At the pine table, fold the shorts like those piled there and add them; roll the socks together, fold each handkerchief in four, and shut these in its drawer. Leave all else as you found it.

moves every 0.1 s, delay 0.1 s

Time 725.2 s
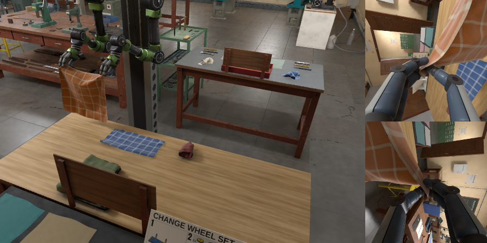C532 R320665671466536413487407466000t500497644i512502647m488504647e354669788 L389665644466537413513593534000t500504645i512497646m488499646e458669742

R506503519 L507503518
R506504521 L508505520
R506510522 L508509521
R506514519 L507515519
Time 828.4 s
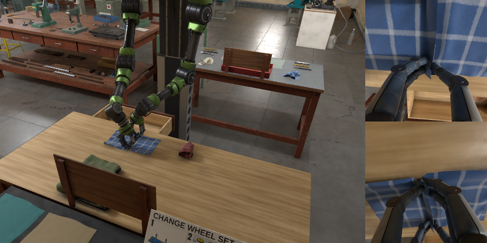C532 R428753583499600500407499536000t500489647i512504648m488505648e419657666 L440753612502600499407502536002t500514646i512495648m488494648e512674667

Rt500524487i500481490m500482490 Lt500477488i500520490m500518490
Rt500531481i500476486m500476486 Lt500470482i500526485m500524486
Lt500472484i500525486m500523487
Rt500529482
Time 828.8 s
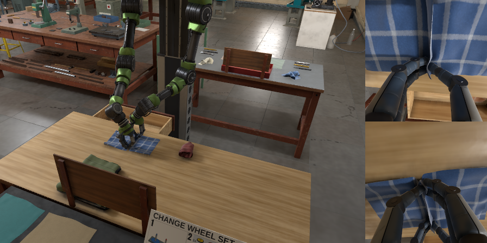C532 R428753584499600500407499536000t500491645i512503647m488503647e419657666 L440753612502600498407503536000t500511645i512496647m488496646e512674667

Lt500473484
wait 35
R500501501
R500500501 L501501503
R500498501 L501499503
R500495501 L501497503
R500492501 L501494503
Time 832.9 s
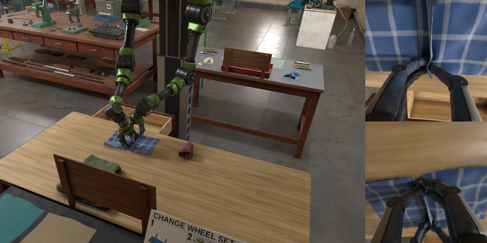C532 R428753584499600501407499536000t500491645i512503647m488503646e420658667 L440753612502600499407503536000t500511645i512496647m488497646e512674668

R500488500 L501490503
R500485500 L501486503
R500483500 L501484502
R500481500 L501483502
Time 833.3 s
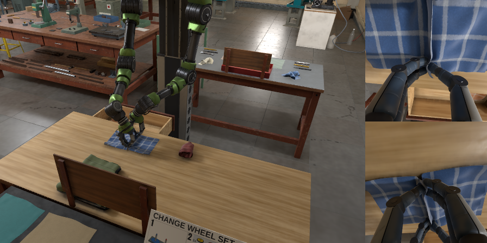C532 R428749584499600501407499536000t500491645i512503647m488503646e420660670 L440749612502600499407502536000t500511645i512496647m488497646e513675669

R500479500 L501482502
R500479500 L501480502
R500478500 L501480502
R500479500 L501481502
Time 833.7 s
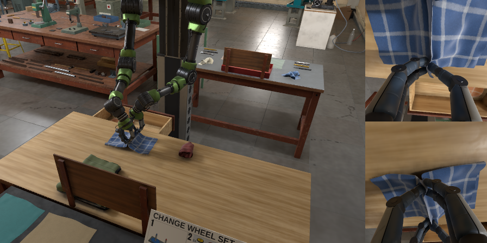C532 R428743584499600501407499536000t500491645i512503647m488503646e420662673 L440742612502600499407503536000t500511645i512496647m488497646e514675669

R500485500 L501486503
hold
hold
hold
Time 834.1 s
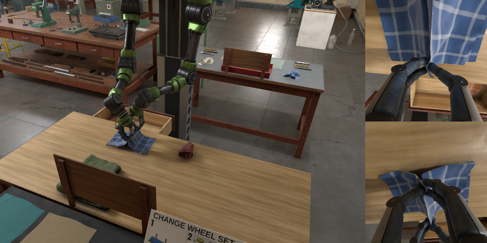C532 R428739584499600501407499536000t500491645i512503647m488503646e420663674 L440739612502600499407503536000t500511645i512496647m488497646e514675670

hold
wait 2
R500491499 L500493502
R500484499 L500486502
R500479500 L501481502
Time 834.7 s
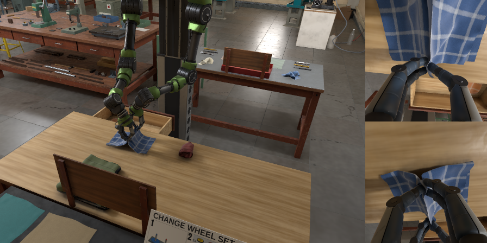C532 R428737584499600501407499536000t500491645i512503647m488503646e420663674 L440737612502600499407503536000t500511645i512496647m488497646e514675670

R500478500 L501480502
R500478500 L501479502
R500479500 L501479502
R500479500 L501480502
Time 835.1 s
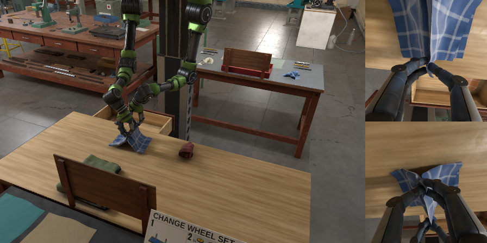C532 R428730584499600500407499536000t500491645i512503647m488503646e420664676 L440730612502600499407502536000t500511645i512496647m488497646e514675670

R500479500 L501480502
R500478500 L501479502
R500478500 L501479502501500500500
R500478500 L501479502
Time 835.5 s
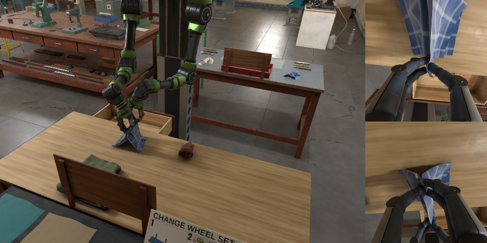C532 R428723584499600501407499536000t500491645i512503647m488503646e420664676 L440723612502600499407502536000t500511645i512496647m488497646e514675670

R500478500 L501479502
R500478500 L500479502
R500478500 L500479502500501500500
R500478500 L500480502
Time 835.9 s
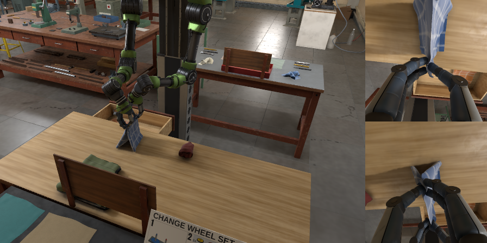C532 R428717584499600501407499536000t500491645i512503647m488503646e420664676 L440716612502600499407502536000t500511645i512496647m488497646e514675669

R500479500 L501481503
R500481500 L501482503
R500483500 L501484503
R500485500 L501486502
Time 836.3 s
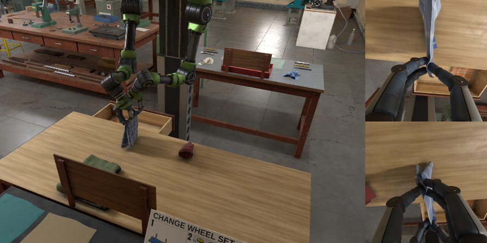C532 R428710584499600501407499536000t500491645i512503647m488503646e420664676 L440710612501600499407502537000t500511645i512496647m488497646e513674668

R500487500 L501488502501500500500
R500490500 L501491502
R500492500 L501493502
hold
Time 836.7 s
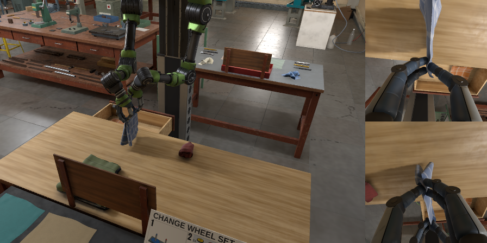C532 R428707584499600501407499536000t500491645i512503647m488503646e420663675 L440707612501600499407502537000t500511645i512496647m488497646e512674667

hold
hold
hold
hold
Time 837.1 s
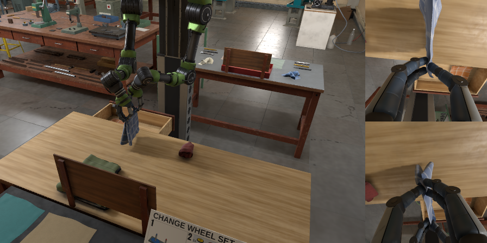C532 R428707584499600501407499536000t500491645i512503647m488503646e420663675 L440707612501600499407501537000t500511645i512496647m488497646e512674667

hold
hold
hold
hold
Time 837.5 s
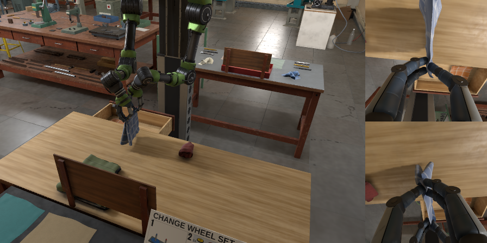C532 R428707584499600501407499536000t500491645i512503647m488503646e420663675 L440707612501600499407502537000t500511645i512496647m488497646e512674667

hold
hold
hold
hold
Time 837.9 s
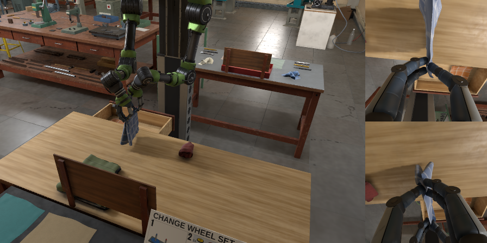C532 R428707584499600501407499536000t500491645i512503647m488503646e420663675 L440707612501600499407502537000t500511645i512496647m488497646e512674667

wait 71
B498499500
B489497500
B477493500
B465489500
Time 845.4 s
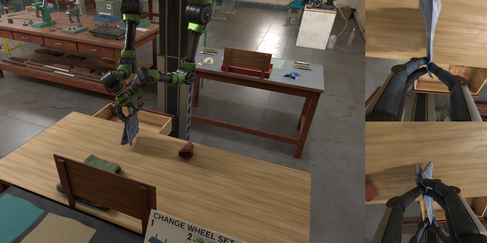C532 R428708586499600501407499536000t500491645i512503647m488503646e421663681 L440707614501600500407501536000t500511645i512496647m488497646e513674672

B455486500
L500497508 B447484499
B442482499
B441482500
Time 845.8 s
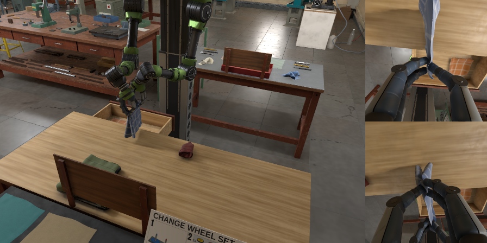C532 R430706609499600501407499536000t500491645i512503647m488503646e422664704 L442706638501600499407501537000t500511645i512496647m488497646e514674696

B443482500
B448484500
B455486500
B464489500
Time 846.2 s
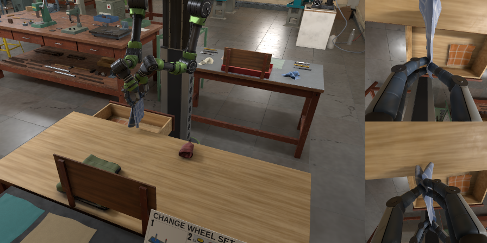C532 R432707635499600501407499536000t500491645i512503647m488503646e424663728 L443706663501600499407502537000t500511645i512496647m488497646e516674720

B475492499
B488496500
hold
hold
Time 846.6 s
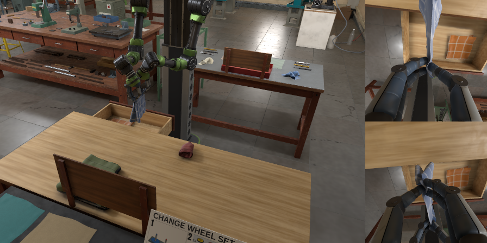C532 R432706645499600500407499536000t500491645i512503647m488503646e424663735 L444706673501600499407502537000t500511645i512496647m488497646e516674727

hold
hold
hold
hold
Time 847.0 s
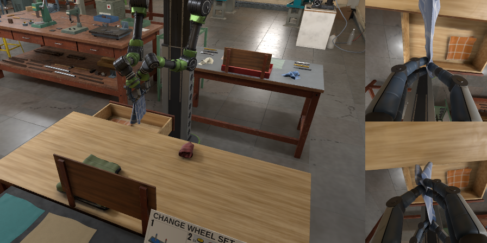C532 R432707643499600501407499536000t500491645i512503647m488503646e424663735 L444707671501600500407501537000t500511645i512496647m488497646e516674727

hold
R500499499
hold
hold
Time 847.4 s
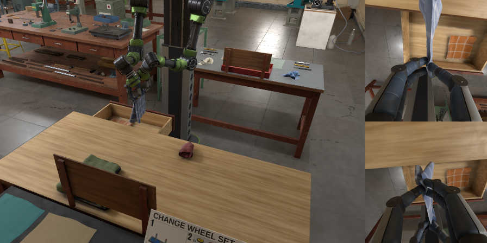C532 R432707644499600501407499536000t500491645i512503647m488503646e424663735 L444706672501600499407502537000t500511645i512496647m488497646e516674727

hold
hold
R500499502 L500499502500500500500
R500499501500500500500
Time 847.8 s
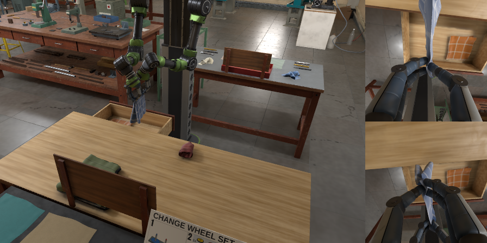C532 R432707644499600501407499536000t500491645i512503647m488503646e425663735 L444706672501600499407501537000t500511645i512496647m488497646e516674727

hold
hold
R501499501 L501499502
R503499502 L504499504
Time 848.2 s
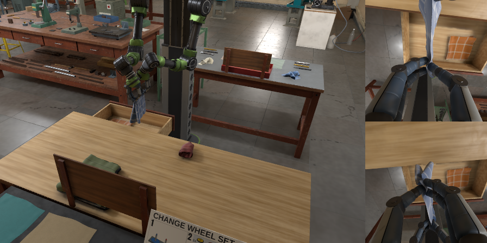C532 R432707644499600501407499536000t500491645i512503647m488502646e424663735 L444707671501600499407501537000t500511645i512497647m488497646e516674727

R507499505 L507500506
R512499507 L512500509
R517500510 L517500512
R520500512 L521501514
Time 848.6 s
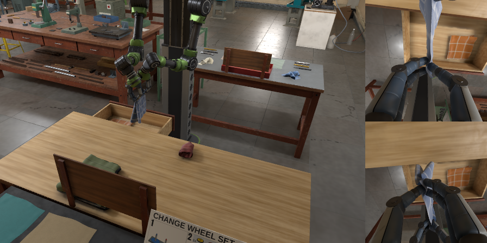C532 R435707645499600501407499536000t500491645i512503647m488502646e426665737 L446707673501600499407501537000t500511645i512497647m488497646e519675729

R522500513 L523501515
R523500514 L523501515
R523500514 L524501516
R523500514 L523501516
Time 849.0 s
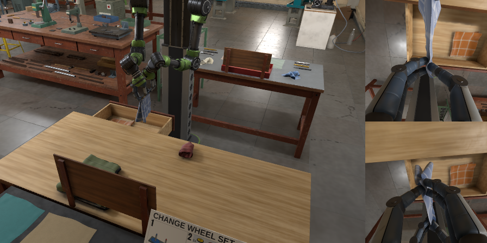C532 R443707649499600501407499536000t500491645i512503647m488502646e429667741 L454707677501600499407501536000t500511645i512496647m488497646e525676735

R523501514 L524502516
R523500513 L524502516
R523500514 L524501516
R522500513 L522501515
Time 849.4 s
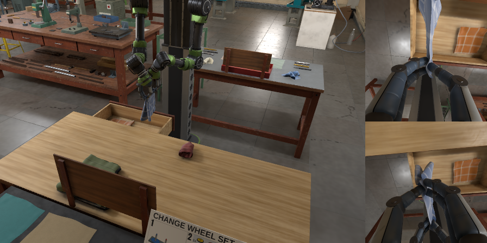C532 R451708654499600501407499536000t500491645i512503647m488502646e431669745 L462708682501600499407501536000t500511645i512496647m488497646e530677742

R520500512 L521501514
R516500510 L517501512
R511499507 L512500509
R507499504 L507500506
